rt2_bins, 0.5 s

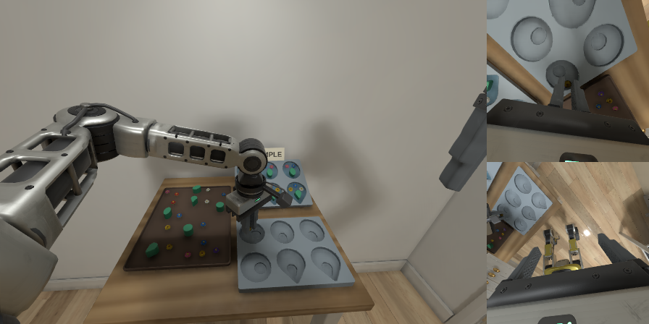R 344 -138 334, 0 0 -100, 0 -100 0, 110. L 429 175 49, 0 1 -100, -93 36 0, 14. Base. Camera 121 40 430, 78 39 -49, 44 -90 0

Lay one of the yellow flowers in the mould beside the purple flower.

0 128 128 128 128 128 128 0 128 129 112 127 128 127 225 128 128 128
